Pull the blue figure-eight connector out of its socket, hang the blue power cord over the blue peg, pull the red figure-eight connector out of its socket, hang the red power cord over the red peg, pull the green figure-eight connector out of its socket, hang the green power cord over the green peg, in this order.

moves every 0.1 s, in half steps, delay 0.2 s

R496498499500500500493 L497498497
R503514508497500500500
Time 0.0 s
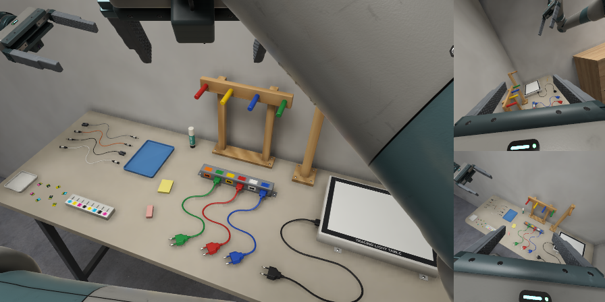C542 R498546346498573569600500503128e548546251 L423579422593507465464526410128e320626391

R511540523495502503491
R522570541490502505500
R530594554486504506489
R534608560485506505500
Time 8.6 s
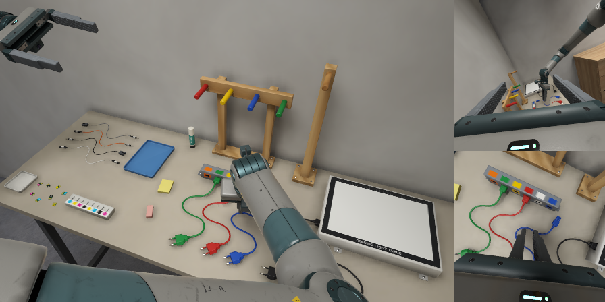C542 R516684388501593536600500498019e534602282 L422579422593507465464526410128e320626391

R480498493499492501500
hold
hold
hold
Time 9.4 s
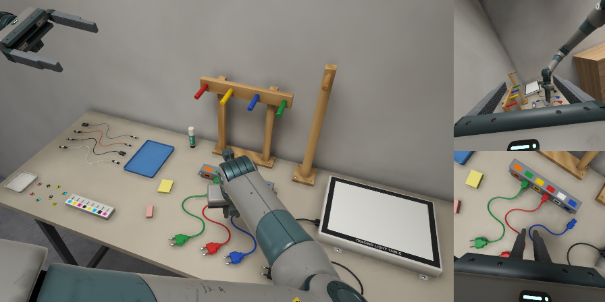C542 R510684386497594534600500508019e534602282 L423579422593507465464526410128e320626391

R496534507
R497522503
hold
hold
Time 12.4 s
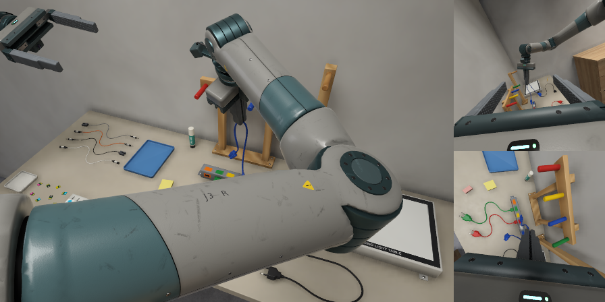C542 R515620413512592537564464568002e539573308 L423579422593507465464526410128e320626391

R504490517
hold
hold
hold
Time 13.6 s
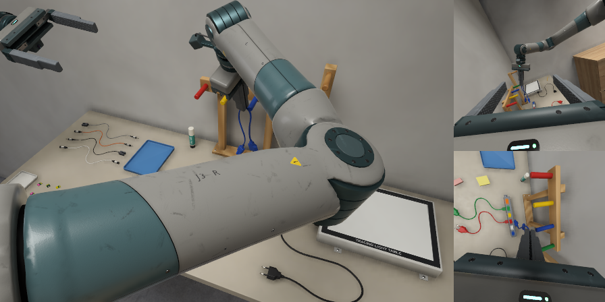C542 R517617421515591539555459573002e536571315 L422579422593507465464526410128e320626391

R508500518
R516500539
R526502564
R531502576
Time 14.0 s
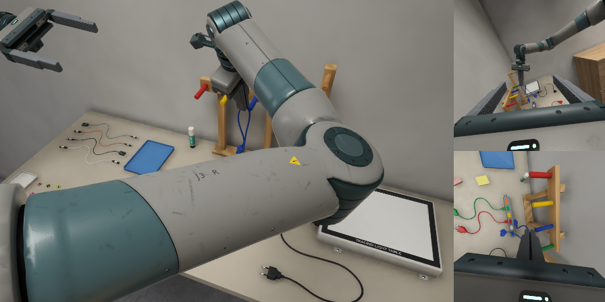C542 R518617422515591539555459573002e536571316 L422579422593507465464526410128e320626391

R528506574
R525508562
R516510542
R511508523
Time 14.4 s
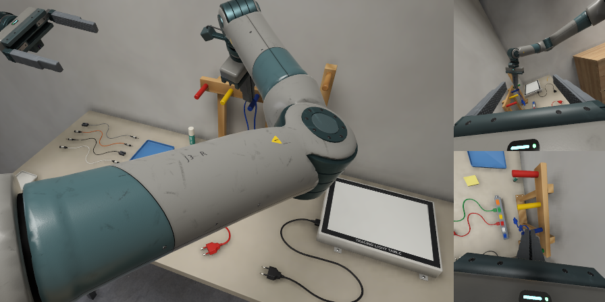C542 R522619434514591539556460573002e531570324 L422579422593507465464526410128e320626391

hold
R501500501501500501511
hold
hold
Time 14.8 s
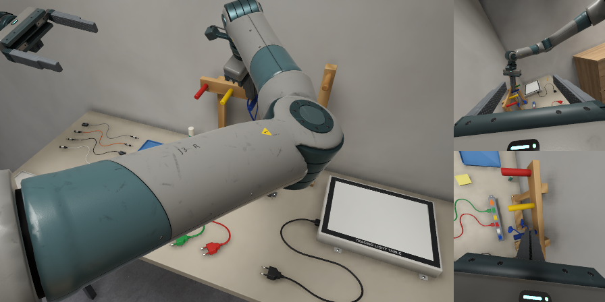C542 R524620439515591539555459573014e528570329 L422579422593507465464526410128e320626391

hold
R499498499
hold
hold
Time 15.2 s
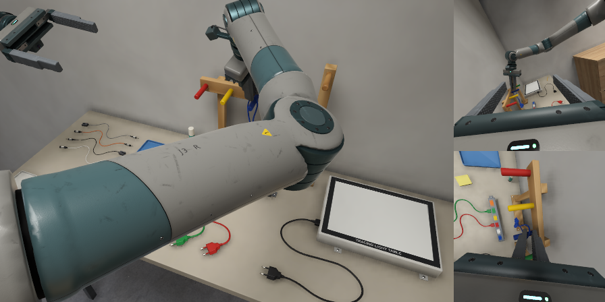C542 R524620439514591539556460573013e528570329 L422579422593507465464526410128e320626391

hold
R492478479500504500500
R484462458500510503503
R472462426503520508500
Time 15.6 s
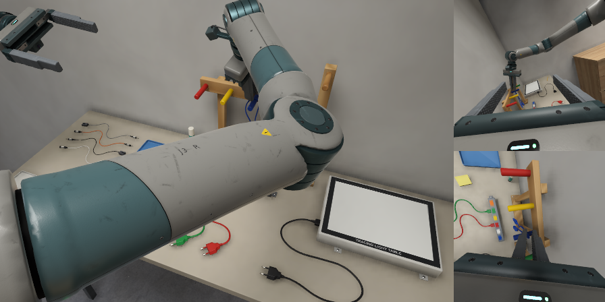C542 R524620439514591539556460573013e528570328 L422579422593507465464526410128e320626391

R462480404504530514505
R462508399504538517500
R465528410505542518503
R474552431505542518500
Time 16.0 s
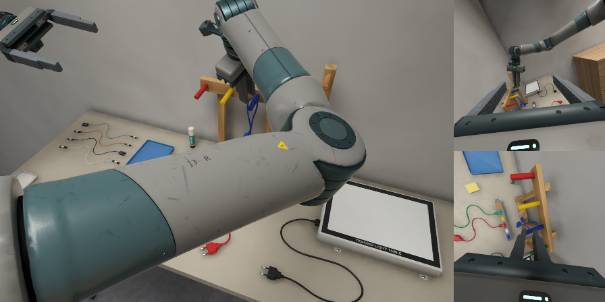C542 R519616425515591539568462562018e534571319 L422579422593507465464526410128e320626391

R482568451505542518500
R487582470504542520500
R492588479504544517505
R493594483504544517500
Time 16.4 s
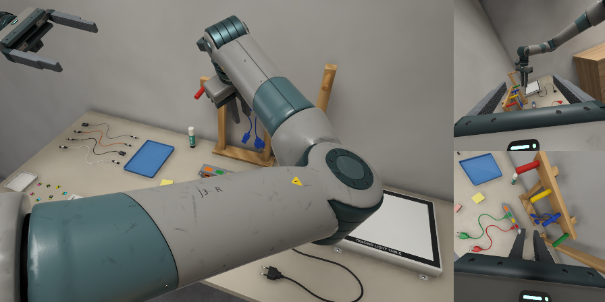C542 R516626416515591539585468543021e536578311 L422579422593507465464526410128e320626391

R492596485505542518503
R495596485505542518500
R495596485505542518500
R495594485507542517500e481552488
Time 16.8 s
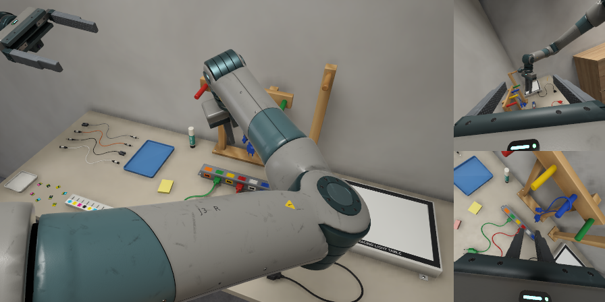C542 R515640414514592537595476522029e534585309 L422579422593507465464526410128e320626391

R494594486507542517505
R494594486507542517500
R494594486507542517500
R494594486507542517500
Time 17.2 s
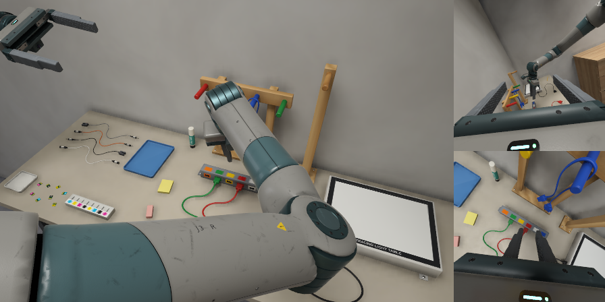C542 R514656412514592537599486498034e531594306 L422579422593507465464526410128e320626391

R496592486505542515504
R497576489505534512500
R497556492505526510500
R497530495503516505500
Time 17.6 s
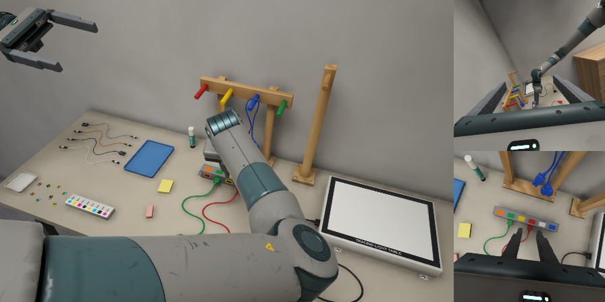C542 R514674410513592536596497472038e526606303 L422579422593507465464526410128e320626391

hold
R499502499
hold
hold
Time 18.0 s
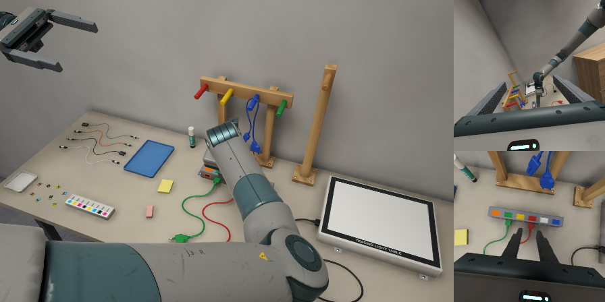C542 R513678409513592536594500465038e525608302 L422579422593507465464526410128e320626391

hold
hold
hold
hold
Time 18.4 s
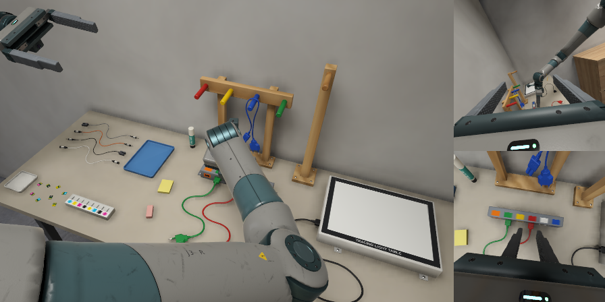C542 R514678409513592536594500465038e525608302 L422579422593507465464526410128e320626391

R506516508
R512536516
R515554522
R514558521
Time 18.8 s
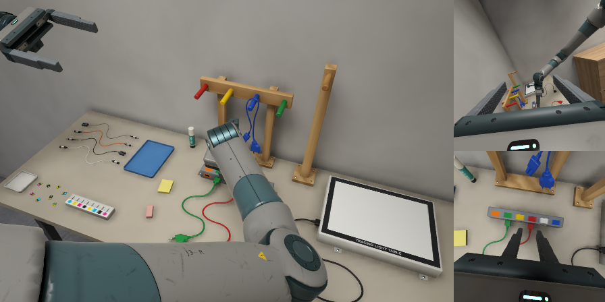C542 R514679410513592536594500465038e525608303 L422579422593507465464526410128e320626391

R511548515
R505534510
hold
R500506500
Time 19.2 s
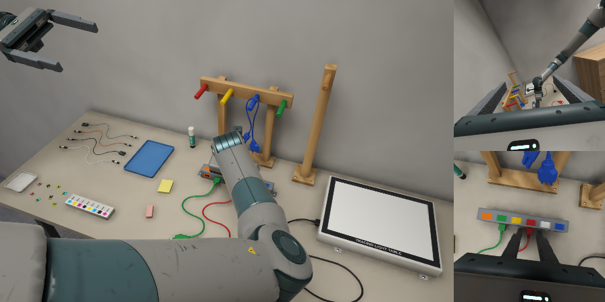C542 R516688414513592536594500465038e521611306 L422579422593507465464526410128e320626391

R499500499
hold
R499498499500500500462
R499498499
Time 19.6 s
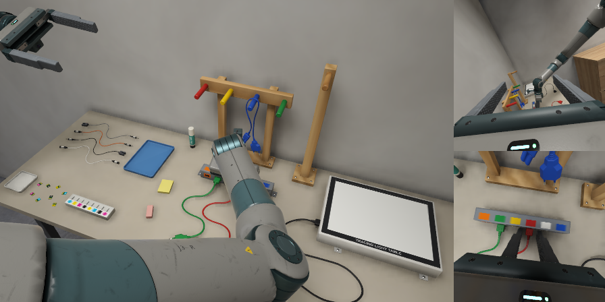C542 R517690414513592536594500465038e520612307 L422579422593507465464526410128e320626391

hold
hold
hold
hold
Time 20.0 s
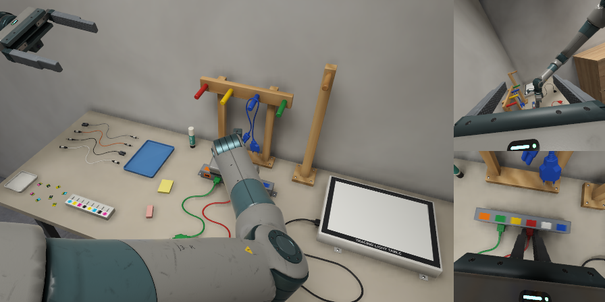C542 R516690414513592536594500465018e520612307 L422579422593507465464526410128e320626391

hold
hold
R501498499
hold
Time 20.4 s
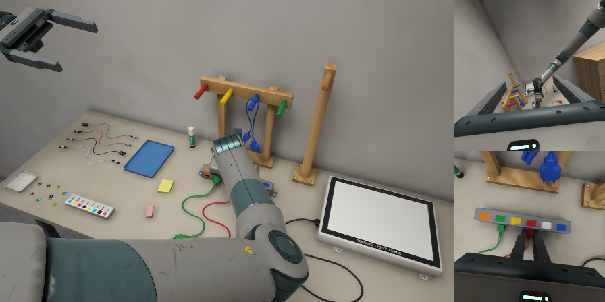C542 R516690414513592536594500465018e520612307 L422579422593507465464526410128e320626391

hold
hold
R498498490
R495498482
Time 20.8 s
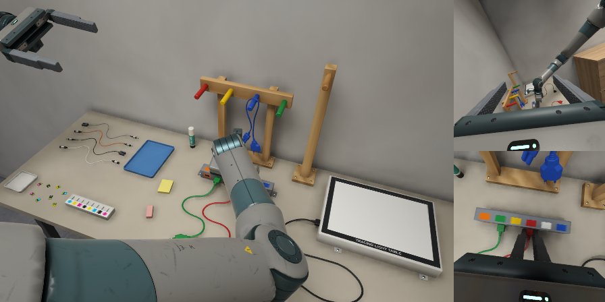C542 R516690414513592536594500465018e520612307 L422579422593507465464526410128e320626391

R491496471
R488496460
R494498449
R507500444
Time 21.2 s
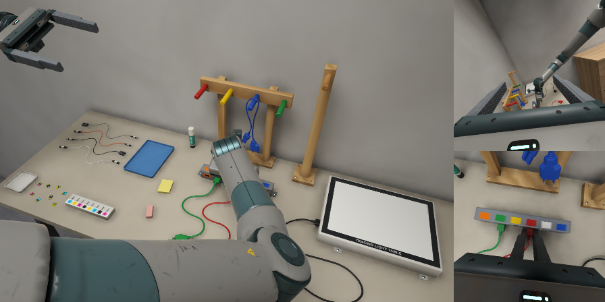C542 R516690414514592538594500465018e521613304 L423579423593507465464526410128e320626391

R531504453 L497496495
R544508469
R543508482 L502502504
R533506487
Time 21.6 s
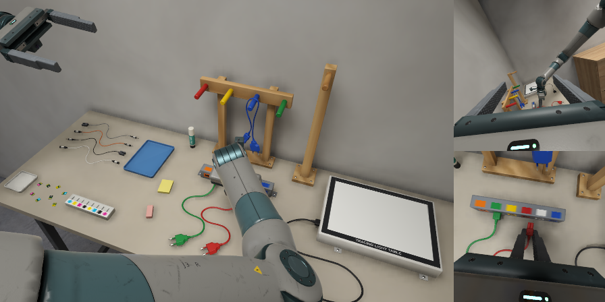C542 R519691405513592536594500465018e524612298 L422578422593507465464526410128e320626391

R519500490
R507498493501500499514
R501496496
L497498497
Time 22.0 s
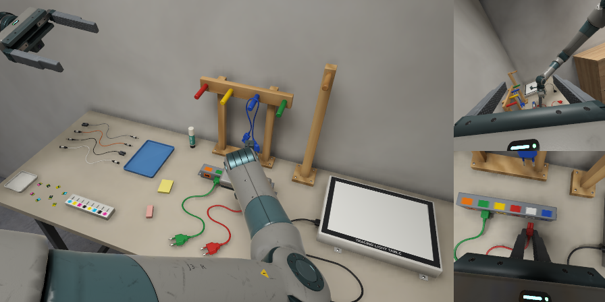C542 R524692404513592536594500465019e525611297 L423579422593507465464526410128e320626391

hold
hold
hold
hold
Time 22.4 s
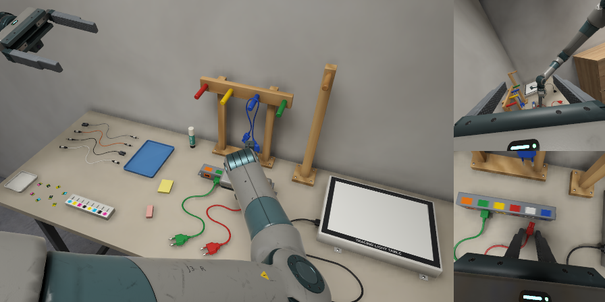C542 R524692404514592536594500465032e525611296 L422579422593507465464526410128e320626391

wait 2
R493472493
R484448488500496500496
R456444480499484501500
R426460471496472502496
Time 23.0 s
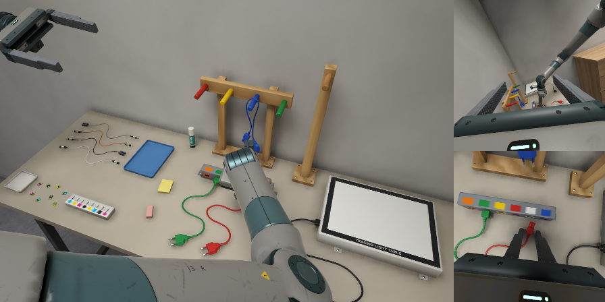C542 R523690403514592537594500465031e525611296 L422579422593507465464526410128e320626391

R401478467496462502500e511490491
R391490466494458500496
R388494466494458500500
R391498466496458502500
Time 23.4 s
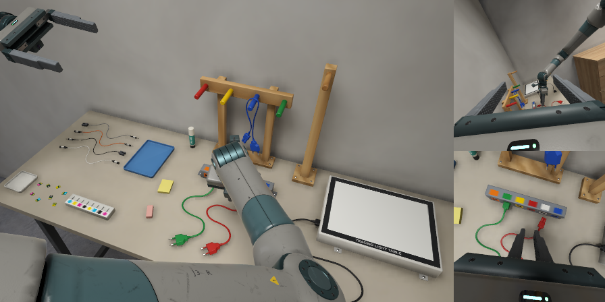C542 R512684399508593537598500480020e528608293 L422579422593507465464526410128e320626391

R409498472496466502500
R431498478497474503500
R460496488
R481498494499492501500
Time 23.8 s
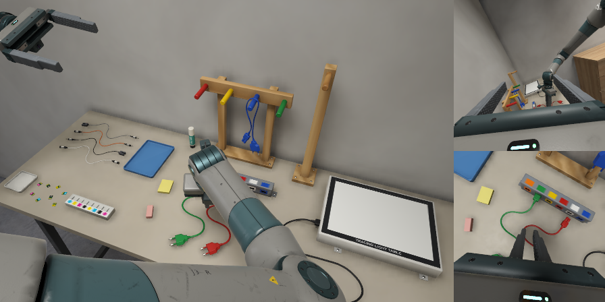C542 R494683393499594535600499504020e528609292 L422579422593507465464526410128e320626391

hold
hold
hold
hold
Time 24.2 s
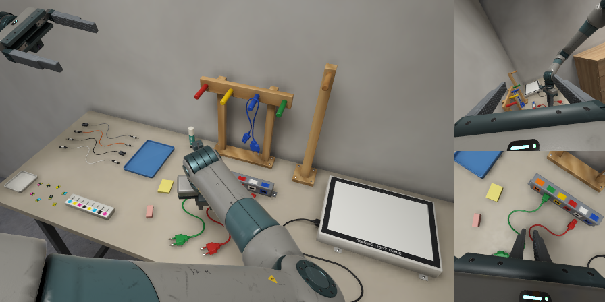C542 R492684392498594534600500507020e528609292 L422579422593507465464526410128e320626391

hold
R496498499
hold
hold
R499498499
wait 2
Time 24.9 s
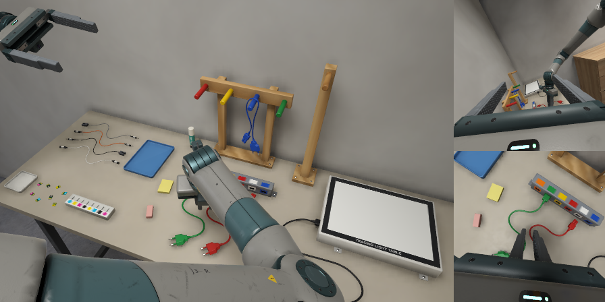C542 R491684392497594534600500507020e528609292 L422579422593507465464526410128e320626391

R503514503
R505530507
R505542507
R503540505
R503532503
R500522500
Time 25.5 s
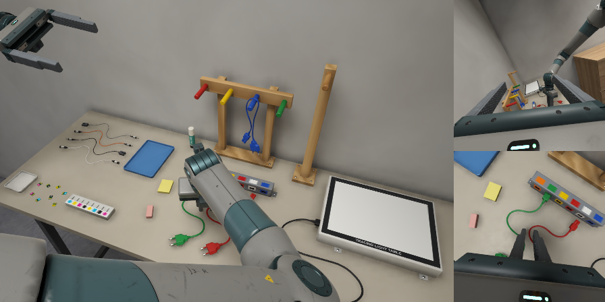C542 R492688394497594534600500507020e526611293 L422579422593507465464526410128e320626391

hold
hold
hold
R499498499500500500480
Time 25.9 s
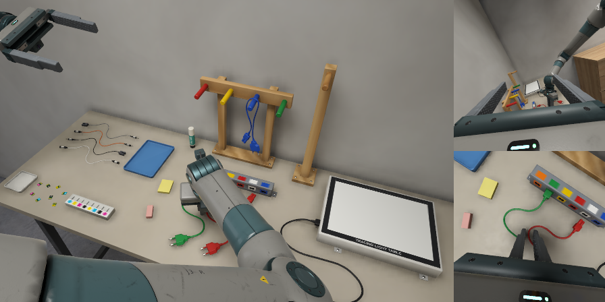C542 R492692394497594534600500507020e525612293 L422579422593507465464526410128e320626391

hold
hold
hold
hold
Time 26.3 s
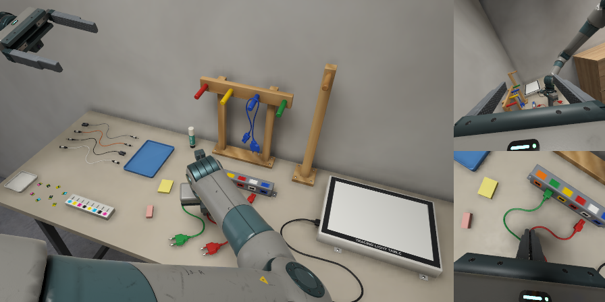C542 R492692394497594534600500507003e525612293 L422579422593507465464526410128e320626391

hold
R499464499500498497500
R499428501500496497500
R497390506500486492500
R496372507499478486500e531440528
R495358512499470483500
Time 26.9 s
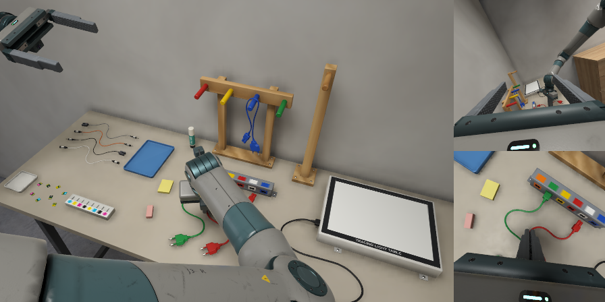C542 R492688394498594534600499508003e526611294 L422579422593507465464526410128e320626391

R495354512499468480500
R494352513499466480500
R492354515497466479500
R490354520497464479500
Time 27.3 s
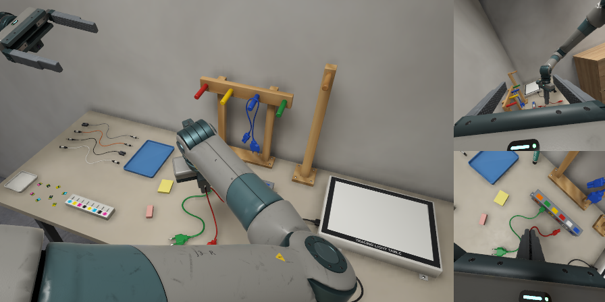C542 R492663396502594534596489525003e533597300 L422579422593507465464526410128e320626391

R488358532499462477500
R484366550500462476500
R478378569500460476500
R471398592499460475500
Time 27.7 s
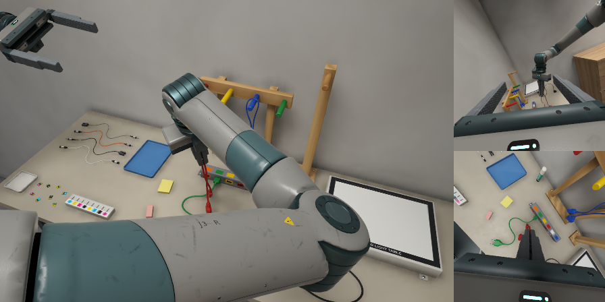C542 R490639400507593535587477544003e534586309 L422579422593507465464526410128e320626391

R466418612499462477500
R461438624499464477500
R461450627500466479500
R467462605503472481500
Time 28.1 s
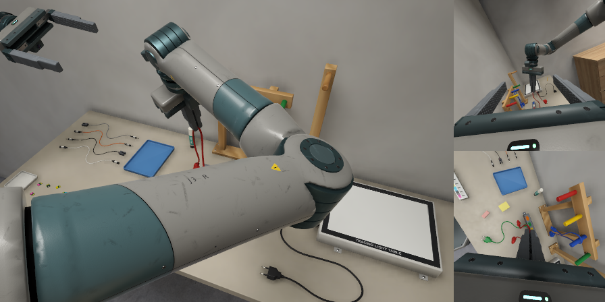C542 R485623416511593536571467562003e527576328 L422579422593507465464526410128e320626391

R477472579502478486500
R487484545
R494492519
hold
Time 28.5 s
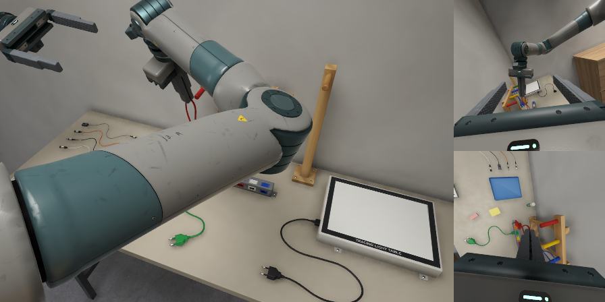C542 R480617433515591538557461572003e518571340 L422579423593507465464526410128e320626391

R501496499503500500500
R500498497
hold
R500498497500500500500
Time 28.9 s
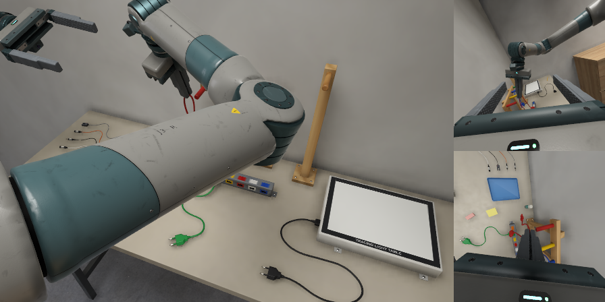C542 R480617435515591539556460573003e518570340 L422579422593507465464526410128e320626391

hold
hold
hold
hold
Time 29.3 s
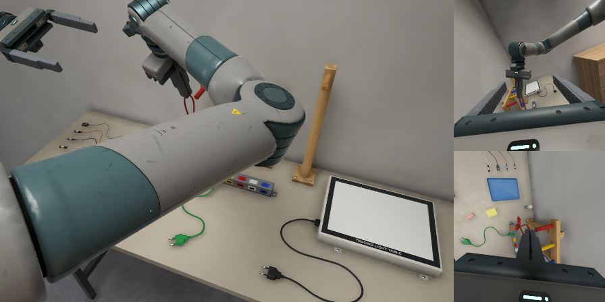C542 R480617435515591539556459573003e518571340 L422579422593507465464526410128e320626391

hold
R508498518
R516500542
R525502565
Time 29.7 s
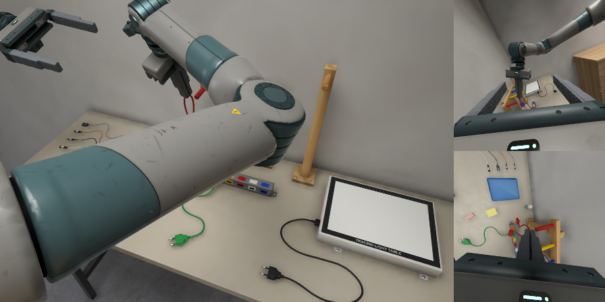C542 R480617435515591539556459573003e518571340 L422579422593507465464526410128e320626391

R530504578
R529506572
R526510561
R518510540
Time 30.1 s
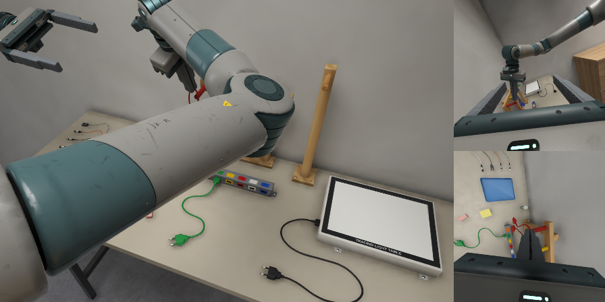C542 R484617446515591538556460573003e512569346 L422579422593507465464526410128e320626391

R511508523
R505504510
R503502503500498500511
R501500499
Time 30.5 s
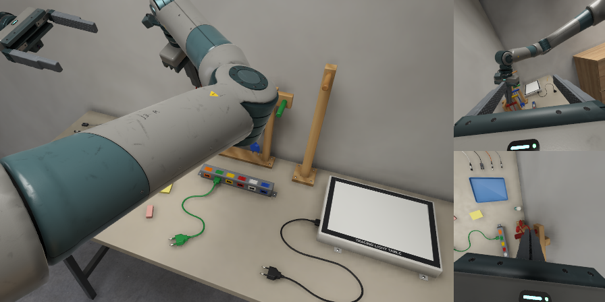C542 R486619453515591539556460573003e509569349 L422579422593507465464526410128e320626391

hold
hold
hold
hold
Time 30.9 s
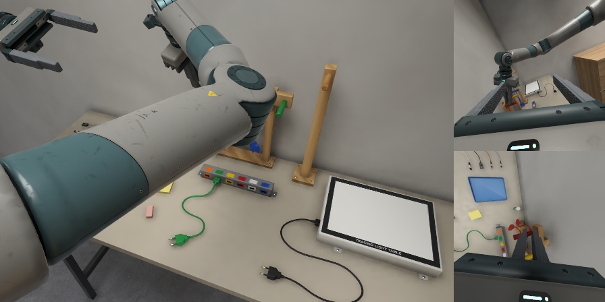C542 R487619454515591539555460573014e509569349 L422579422593507465464526410128e320626391

hold
hold
R503498494
hold
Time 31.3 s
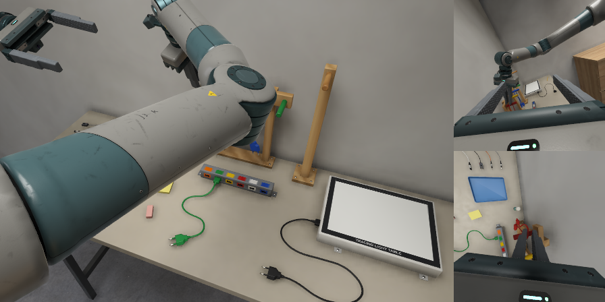C542 R487619454515591539555460573014e509569349 L422579422593507465464526410128e320626391

hold
hold
hold
hold
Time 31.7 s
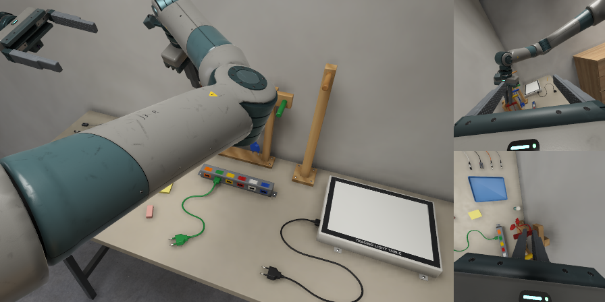C542 R487619453515591539555460573014e509569349 L422579422593507465464526410128e320626391

R492478479501504501500
R484462458502510504503
R472462426503522508500
R465480401505532512503
